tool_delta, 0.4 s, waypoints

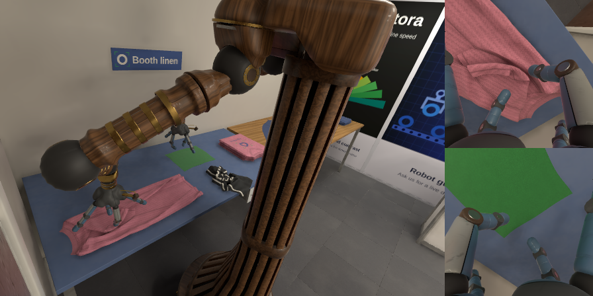R -200 784 1436, 0 100 0, -63 0 -78, 55, tips 0 -37 179, 146 0 158, 0 37 179, -146 0 158. L -379 811 745, 0 100 0, 65 0 -76, 55, tips 0 37 179, 146 0 157, 0 -37 179, -143 0 161. Base. Camera 1703, 7 47 88, 99 -14 0

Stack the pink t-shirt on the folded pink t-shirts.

R500500500500500500499t500499500i499500501m500500500r500500500 L525456500500500509500t500500500i500500500m500500500r496500496 B494499541
